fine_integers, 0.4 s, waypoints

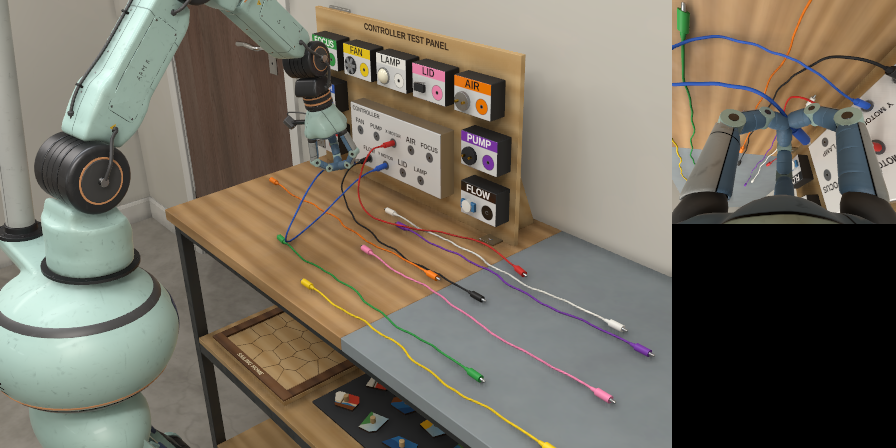R 538 43 131, 16 -11 -98, 98 -13 18, 0, tips 0 -1 131, 9 8 131, -8 5 131. Base. Camera -430 -1259 828, 53 72 -45, 79 -62 -7
53755,4274,13105,22308,19334,798,0,0,-95,13098,910,770,13083,-818,526,13052,0,0,0

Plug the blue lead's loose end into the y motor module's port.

56898,15310,15200,18914,22172,1469,277,0,1207,12021,-797,-431,11606,786,-478,11577,21,0,-1
